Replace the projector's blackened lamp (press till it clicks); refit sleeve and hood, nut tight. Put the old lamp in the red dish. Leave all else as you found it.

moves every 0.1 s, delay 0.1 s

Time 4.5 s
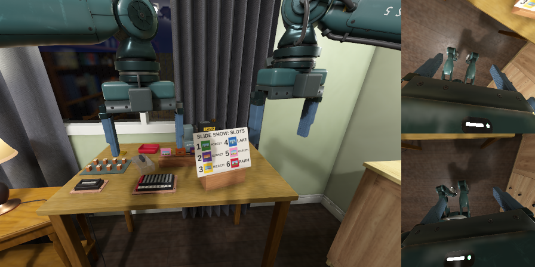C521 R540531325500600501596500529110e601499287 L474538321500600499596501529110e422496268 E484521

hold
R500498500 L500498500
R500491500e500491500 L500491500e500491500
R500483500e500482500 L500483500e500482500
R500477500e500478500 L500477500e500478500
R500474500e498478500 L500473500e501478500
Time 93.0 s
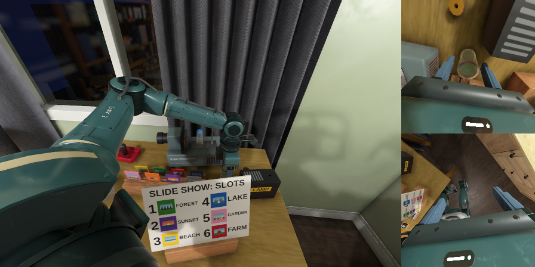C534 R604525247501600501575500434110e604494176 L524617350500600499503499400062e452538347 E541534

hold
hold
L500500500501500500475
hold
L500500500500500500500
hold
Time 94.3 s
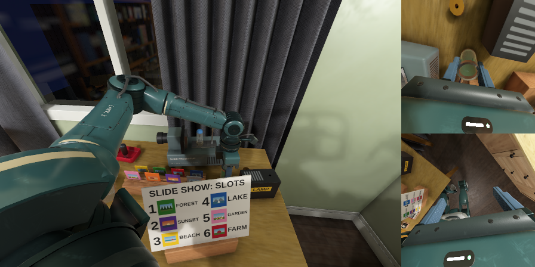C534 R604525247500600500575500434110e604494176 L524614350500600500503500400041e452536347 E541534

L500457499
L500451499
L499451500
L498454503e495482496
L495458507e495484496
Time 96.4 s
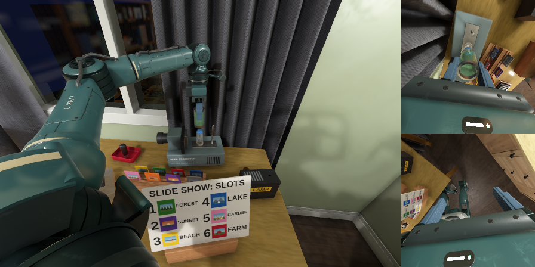C534 R604525247500600501575500434110e604494176 L499573385500600500504500400041e437526342 E541534

L501515501
L500521501
L500524500
L500526500
L500525500
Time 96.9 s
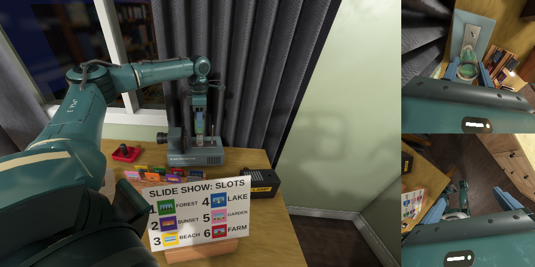C534 R604525247500600501575500434110e604494176 L499582385500600500504500400041e436529342 E541534

L500524500
L500523500
L500518500
L500512500
L500508500e502500501
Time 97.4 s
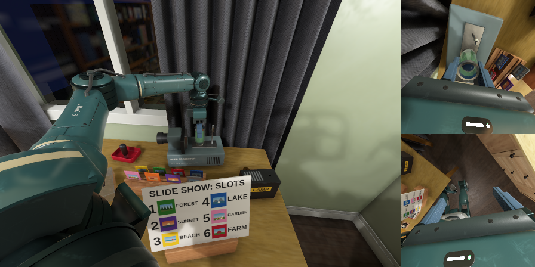C534 R604525247501600501575500434110e604494176 L499594385500600500504500400041e436534343 E541534

L500507501e501498500
L500504501
hold
hold
L500501500500500500517
L500500500
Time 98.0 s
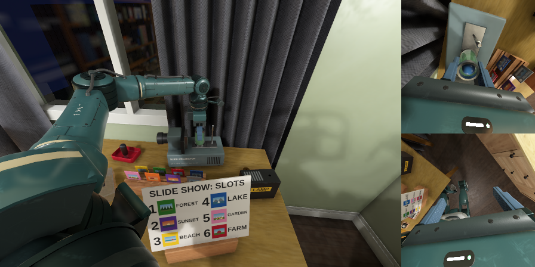C534 R604526247501600501575500434110e604494176 L499597385500600500504500400041e436534343 E541534

hold
hold
hold
hold
hold
L500489499
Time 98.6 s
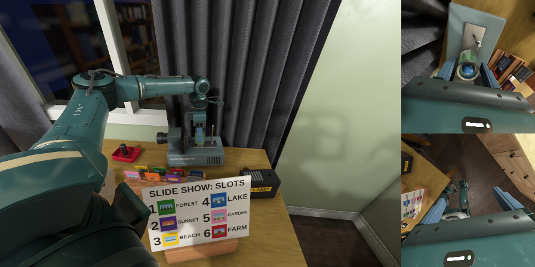C534 R604526247500600501575500434110e604494176 L499597385500600500504500400058e436534343 E541534

L500478499
L500469500
L501465499
L506463495
L511467489
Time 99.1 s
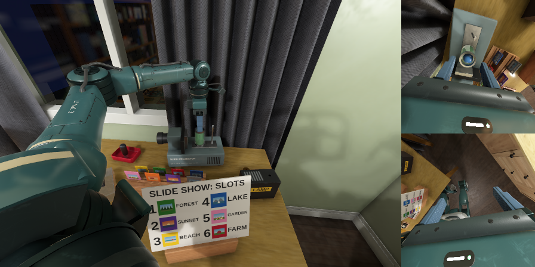C534 R604526247501600501575500434110e604494176 L499583384500600500504500400058e436530342 E541534

L519480482e510489501
L525495477499500500522e513491502
L530507473e515495503
L533514470500499500500
L536519467
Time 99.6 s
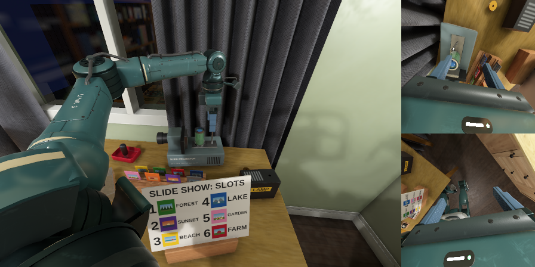C534 R604526247501600501575500434110e604494176 L512578373500600500504500400077e441526343 E541534

L537520466
L538520466e528499504
L538520466
L538520465
L537520465500499500500
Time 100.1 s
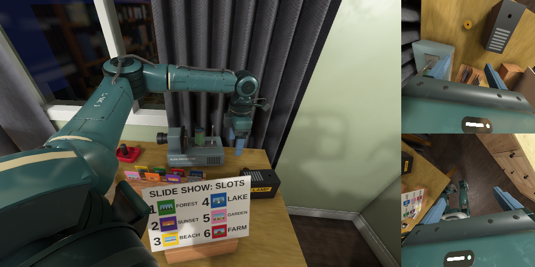C534 R604526247501600501575500434110e604494176 L532589355500600500505500400080e455526345 E541534

L536519467e535503499
L533517470e535502497
L526513477e528501496
L517509484
L508505492
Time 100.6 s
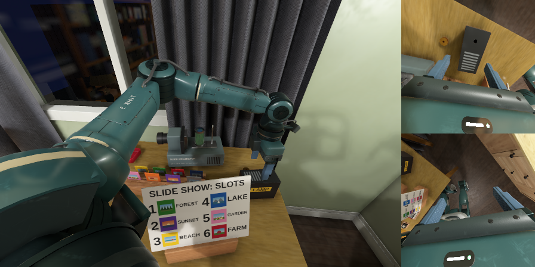C534 R604526247500600501575500434110e604494176 L549598339499600500506500400080e474527345 E541534

hold
hold
hold
L501508501
L501517501
L501525501
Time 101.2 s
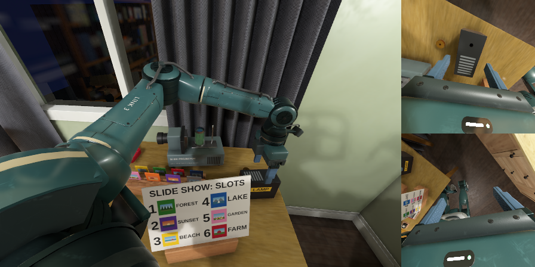C534 R604525247501600501575500434110e604494176 L550601338500600500506500400080e476529345 E541534

L500528501500501500500
L500525500
L501519500
L501510500
hold
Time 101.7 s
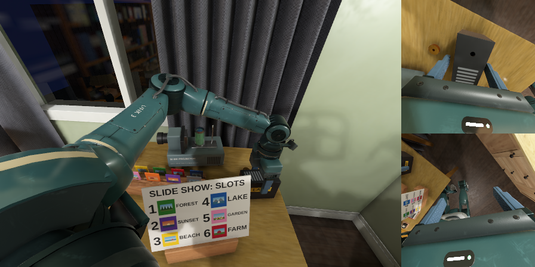C534 R604525247501600501575500434110e604494176 L550613338500600500505500400080e478535345 E541534

hold
L500500500500500500473
hold
hold
hold
hold
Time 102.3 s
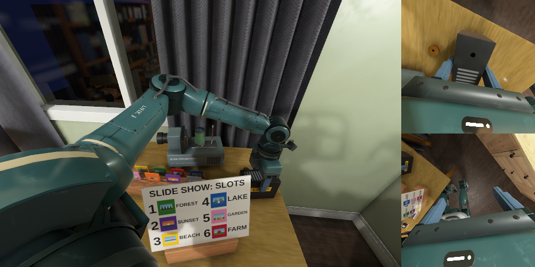C534 R604525247501600501575500434110e604494176 L550613338500600500505500400062e478536345 E541534

hold
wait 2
L500490500
L500478500e496486499
L500463500
L499454500
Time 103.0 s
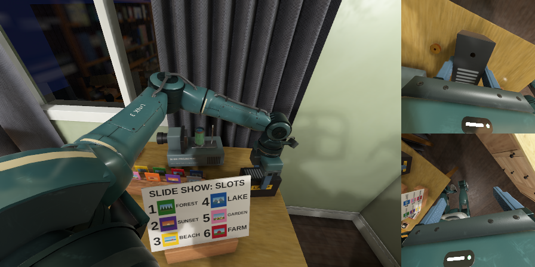C534 R604525247500600501575500434110e604494176 L550609338500600500505500400058e478533345 E541534

L497450502
L494452505e490479497
L488457511e485481498
L482462518e479485499
L474470526e474492501
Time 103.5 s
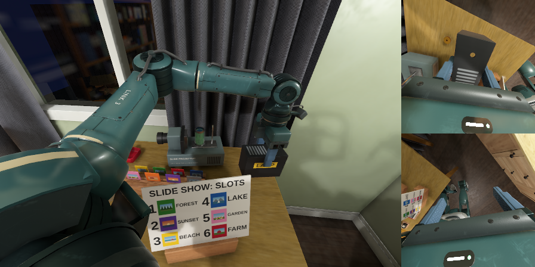C534 R604525247500600501576500434110e604494176 L548584341500600500505500400058e472522344 E541534

L469477530e470496501
L466480534e470499501
L465481536500501500500e471500500
L464482536e473500499
L464482536e474499497
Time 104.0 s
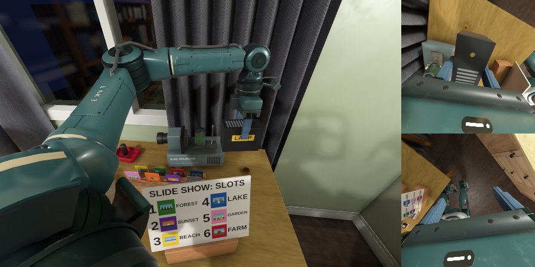C534 R604526247500600501575500434110e604494176 L533572355500600500505500400058e457520344 E541534

L464482536e479499497
L464482535e482500497
L467484533e487500498
L471486529e490500498
L476493524e493501499
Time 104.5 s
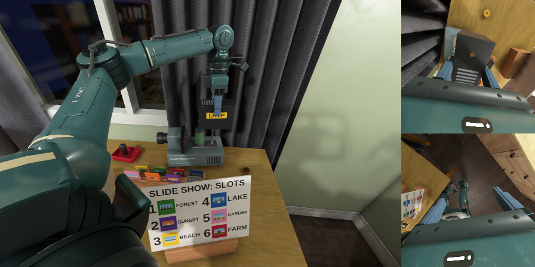C534 R604525247500600501575500434110e604494176 L512562376500600500504500400058e446520342 E541534

L481502518e494503500
L489511511
L496515505
L499511502
hold
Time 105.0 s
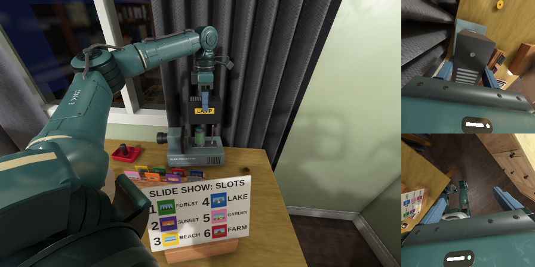C534 R604526247501600501575500434110e604494176 L504564385500600500504500400058e443522342 E541534

hold
hold
hold
L501509500
L502519500
L501527500
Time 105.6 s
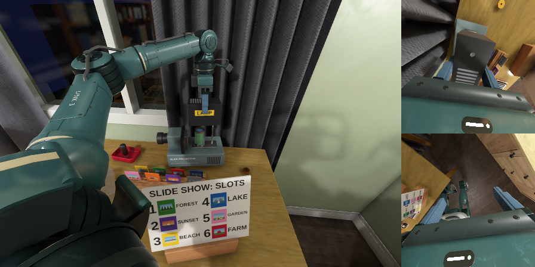C534 R604526247500600501575500434110e604494176 L504565385500600500504500400058e442523343 E541534

L500531500
L500533500
L500533500e498507501
L500530500
L500525500
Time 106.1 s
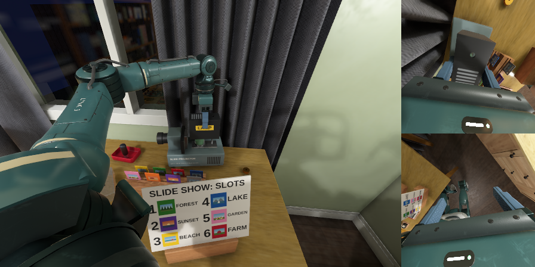C534 R604526247501600501575500434110e604494176 L504583385500600500504500400058e441529343 E541534

L500519500
L500512500
L500509500
L500507500
L500504500
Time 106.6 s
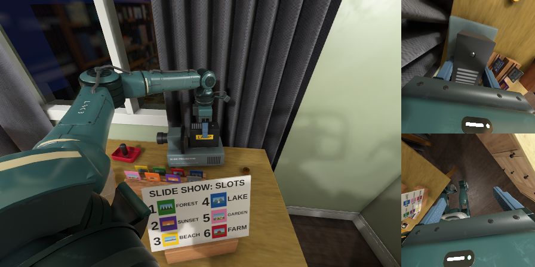C534 R604525247500600501575500434110e604494176 L504592385500600500504500400058e440532344 E541534

hold
L500500500
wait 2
L500501500
hold
L500502500
hold
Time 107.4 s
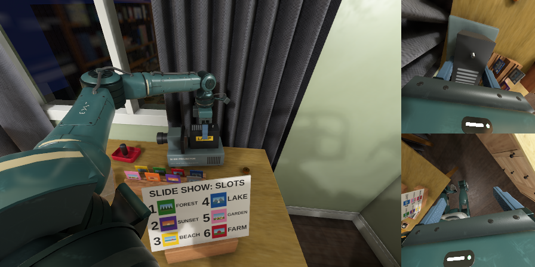C534 R604525247501600501575500434110e604494176 L504594385500600500504500400058e441533344 E541534

hold
L500501500500500500516
L500500500
hold
L500499500
hold
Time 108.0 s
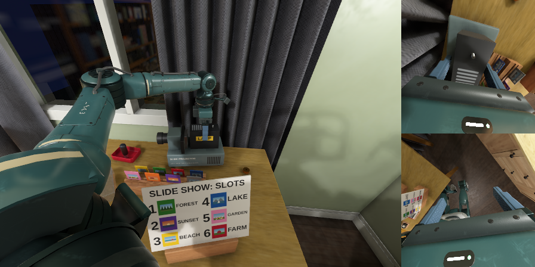C534 R604525247500600501575500434110e604494176 L504594385500600500504500400074e441533344 E541534

hold
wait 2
L500490500
L500479500
L500469500
L500465499500499500500
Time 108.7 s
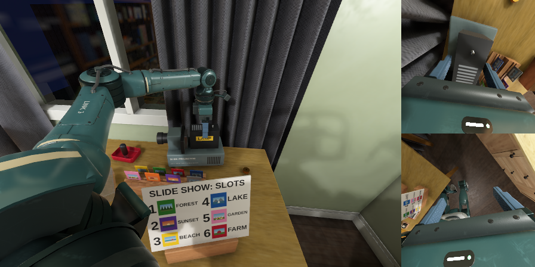C534 R604525247501600501575500434110e604494176 L504590385500600500504500400074e441531344 E541534

L504466497500495500500e504486498
L509472495500490500472e508486499
L516484492500484500500e512490501
L521496489499478500500e514495502
L527505486499472500500e516497502
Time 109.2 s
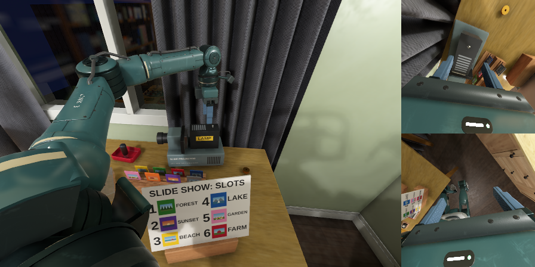C534 R604525247501600501576500434110e604494176 L508574383500600500519500402061e443525344 E541534

L531508484500467500500e519497502
L532508482500464500500e521496502
L533508482500463499500e523497502
L533509483500463499500e525497501
L533509483500464500500e526497500
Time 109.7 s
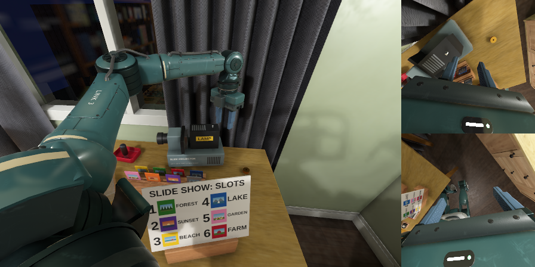C534 R604526247501600501575500434110e604494176 L524578374500600500571500430046e454523345 E541534

L533508483499464500500e527497499
L533509482499464499500
L531517484500466499500
L528526486500469500500
L520537490500477500500
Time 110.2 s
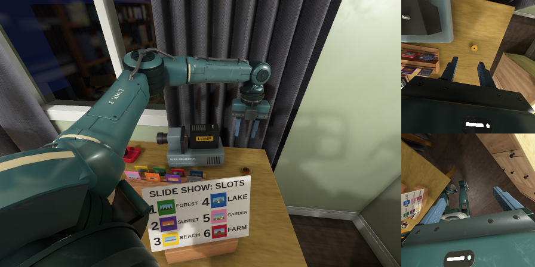C534 R604526247501600501575500434110e604494176 L542584365500600500599500489046e469523344 E541534

L511545494500487500500e513516501
L504549498500494499500e508518502
L502547500
L500537500
L500524500
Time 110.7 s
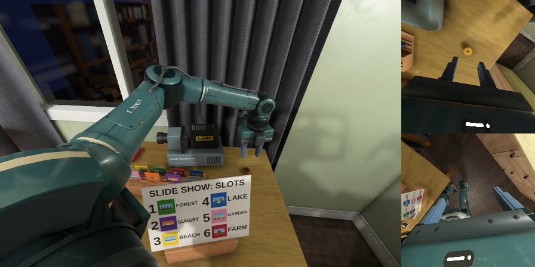C534 R604525247500600501575500434110e604494176 L548607362500600500599500513046e477532345 E541534

L500511500
L500504500
hold
hold
L500507500
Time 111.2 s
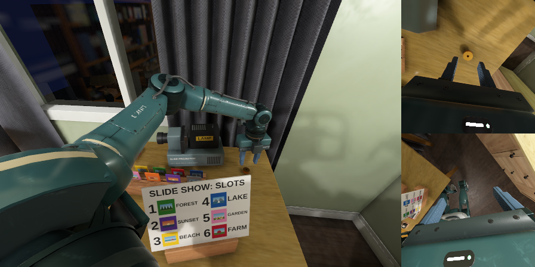C534 R604525247501600501575500434110e604494176 L548614362500600500599500512046e477536345 E541534

L500515500
L499523500
L499526501
L500523501e507509499
L501516500
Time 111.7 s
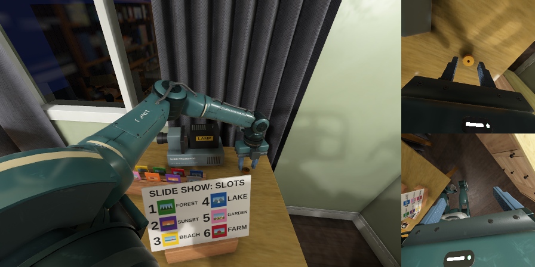C534 R604525247501600501575500434110e604494176 L547623362500600500599500512046e478540345 E541534

L500508500
hold
hold
hold
L500500500500500501471
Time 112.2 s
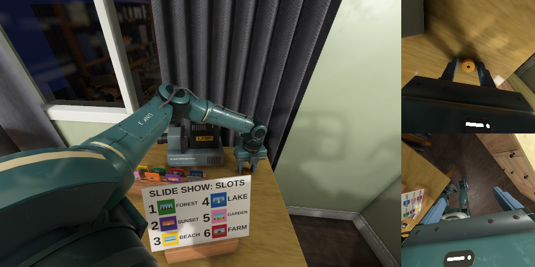C534 R604525247501600501575500434110e604494176 L547627362500600500599500512046e480542345 E541534

hold
L500500499500500500500
hold
hold
hold
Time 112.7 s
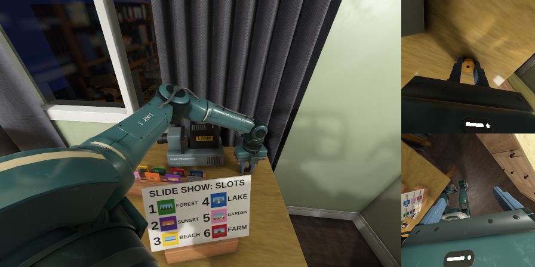C534 R604525247500600501575500434110e604494176 L547627362500600500599500512025e480542345 E541534

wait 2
L500490501
L500478500
L500465500
L498456501500498500500
L493451504500491500500e487474500
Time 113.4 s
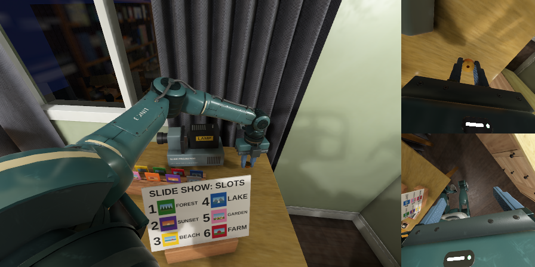C534 R604525247500600501575500434110e604494176 L547619362500600500599500512025e478538345 E541534

L486452508500483500500e483475500
L479459513499474500500e479479500
L474467516499468500500e477484500
L472473518500466500500e476486499
L472476519500465500500
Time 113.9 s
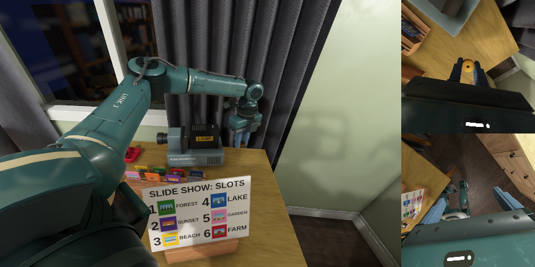C534 R604526247500600501575500434110e604494176 L537594368500600500585500553025e468526345 E541534

L472477519499465500500
L473477518499465500500
L473477518500465500500
L472477518500465501500e484490496
L473479518500467501500e486490496
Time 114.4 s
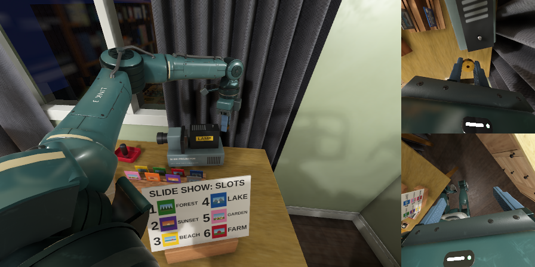C534 R604525247500600501575500434110e604494176 L522582378500600500534500594025e456522344 E541534

L476481516500470500500e487492496
L482485512500477500500
L488490508500484500500
L494494504500492500500
hold
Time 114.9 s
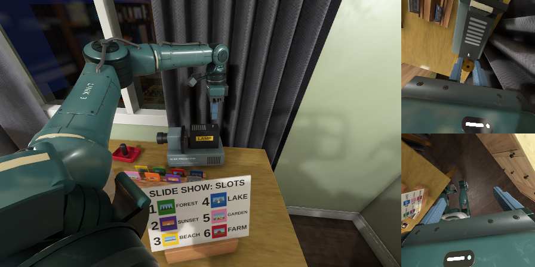C534 R604525247500600501575500434110e604494176 L512573385500600500491500600025e450518342 E541534

L500500500
hold
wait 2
L501507500
L501515501
L501519501
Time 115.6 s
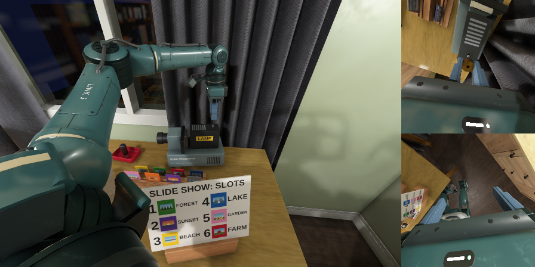C534 R604525247501600501575500434110e604494176 L512575385500600500491500600025e450518343 E541534

L501519501
L500516500
L500511500
L500509500
L500507500
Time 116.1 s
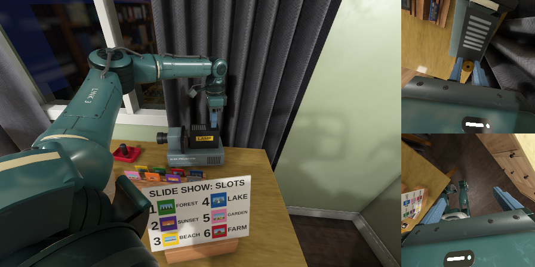C534 R604525247501600501575500434110e604494176 L512584386500600500491500600025e450522344 E541534

L500505500
hold
hold
L501500500500514500500
L501500500500529500500e501499500
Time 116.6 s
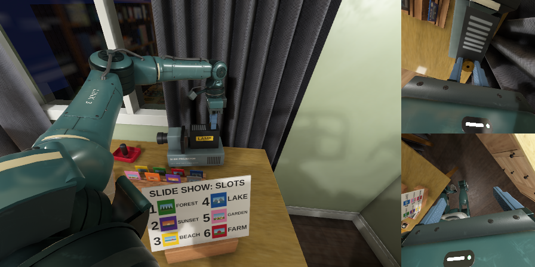C534 R604525247501600501575500434110e604494176 L512585386500600500493500600025e450523344 E541534

L501500500500542500500
L501500500501550500500
L501500500501554500500
L501500500501556500500e500503501
L501500500501556500500
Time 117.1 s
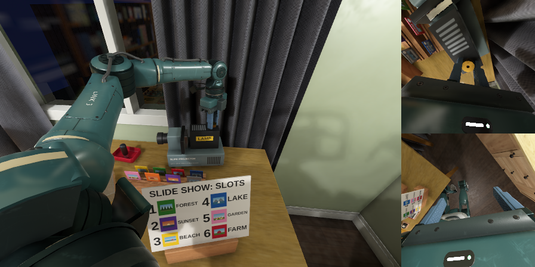C534 R604526247501600501575500434110e604494176 L512585385500600500571500571025e449525344 E541534

L501500500501555500500
L500500500501555500500e498502500
L500500500501556500500
L500500500501556500500
L500500500501555500500e498502500
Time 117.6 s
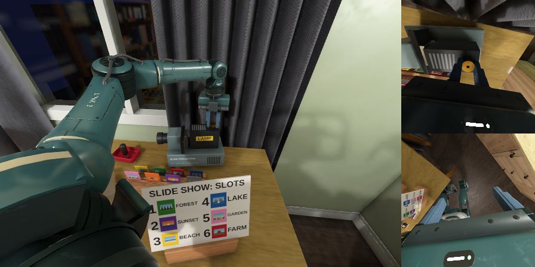C534 R604526247500600501575500434110e604494176 L512585386500600499597500475025e449526345 E541534

L500500500501555499500
L500500500501555499500
L500500500501555499500e498501500
L499500500501555499500
L499500500501556499500
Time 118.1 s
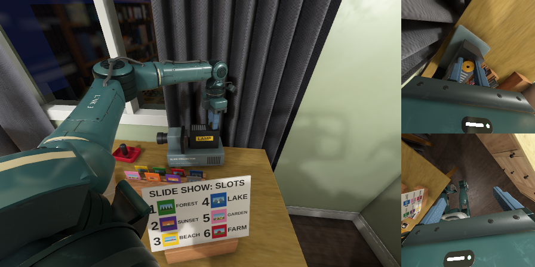C534 R604526247500600501575500434110e604494176 L513585385499600499529500404025e449527345 E541534

L499500500501556499500
L499500501501555499500e498500500
L499500501501553499500
L499500501501546499500
L499500501500536499510
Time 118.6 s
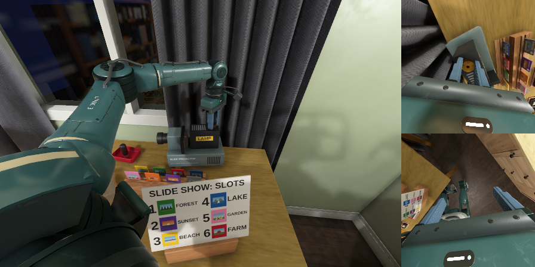C534 R604526247500600501575500434110e604494176 L512585385499600500441499419025e449529345 E541534

L499500501500522499500
hold
L501500500500491500500
L501500500500475500500
L500500500500461500500e499497499
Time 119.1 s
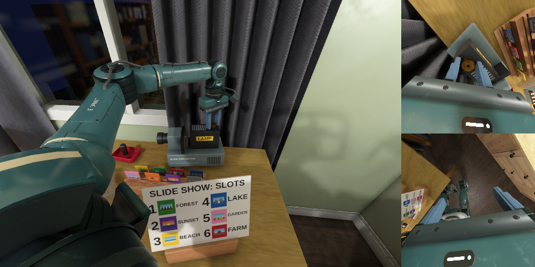C534 R604526247501600501575500434110e604494176 L513585386500600500423499436035e449530345 E541534

L500500500500452499500
L500500500500448500500e500496499
L500500500500447500500
L500499500500447500500
L500500500500447500500e500496499
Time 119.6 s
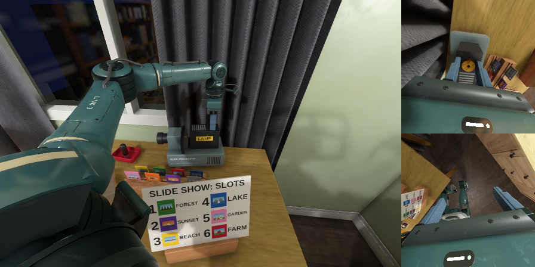C534 R604526247501600501575500434110e604494176 L512585386500600500493500400035e449528345 E541534

L500500500500447500500
L501499499500448499500
L500500499499448499500e500496499
L499500500499447500500
L500499501500447500500
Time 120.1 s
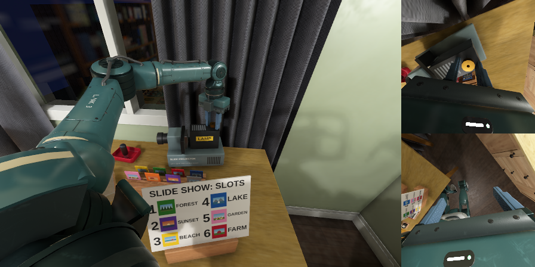C534 R604526247500600501575500434110e604494176 L512585385500600500585500447035e449527345 E541534

L500500500500447500500e500497499
L500500500500447499500
L500500500500447499500
L500500500499448500500e501496499
L500500500499448500500
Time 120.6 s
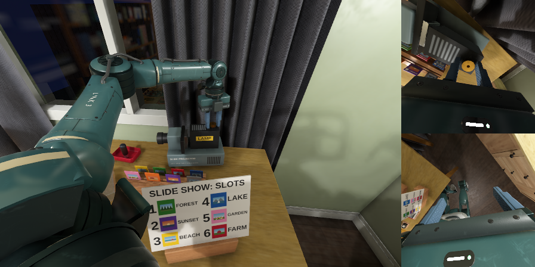C534 R604525247500600501575500434110e604494176 L512585385500600500591500542035e449525345 E541534

L500499500500447500500
L500500499500447500500e500494498
L500500500500447500500
L500499500500449500500
L500500500500456500500
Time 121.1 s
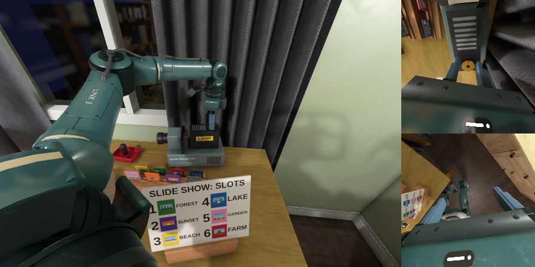C534 R604526247501600501575500434110e604494176 L512585385500600500525500597035e450523344 E541534

L500500500500466499482e500496499
L500500500500479499500
L500500500500489500500
hold
hold
